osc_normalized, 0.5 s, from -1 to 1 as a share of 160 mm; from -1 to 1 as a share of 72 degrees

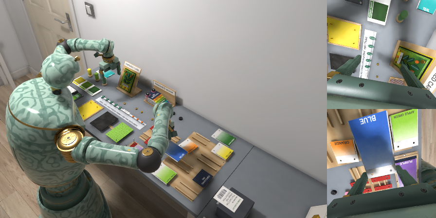R 512 -243 83, 0 -2 -100, -94 -33 1, 80. L 456 302 160, 0 1 -100, 94 34 1, 110. Base. Camera 85 -1009 1096, 36 65 -67, 87 -49 0

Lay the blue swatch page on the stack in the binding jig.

[-0.581, 0.414, -0.005, 0.002, -0.008, 0.006, -0.35, 0.000, 0.000, 0.000, 0.000, 0.000, 0.000, -1.00, 0.000, 0.000, 0.000]
